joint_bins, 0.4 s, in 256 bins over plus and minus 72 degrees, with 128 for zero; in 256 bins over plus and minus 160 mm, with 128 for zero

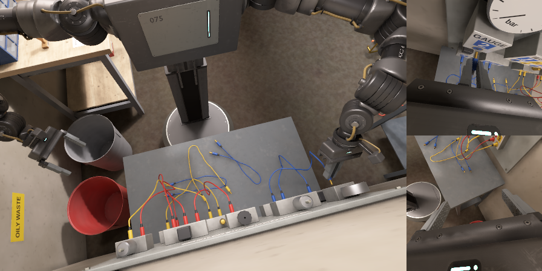R joints 66 106 -96 121 -24 21 27, 343 -461 290, 45 58 -68, 89 -29 35, 110. L joints 86 58 -83 109 -64 -19 139, 601 345 340, 53 -16 -83, 2 -98 21, 10. Torso joints 915. Base. Camera 649 -33 1078, -33 4 -94, 22 97 -4

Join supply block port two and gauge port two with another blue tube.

128 128 128 128 128 128 128 255 128 125 128 122 129 129 125 0 128 128 128 128
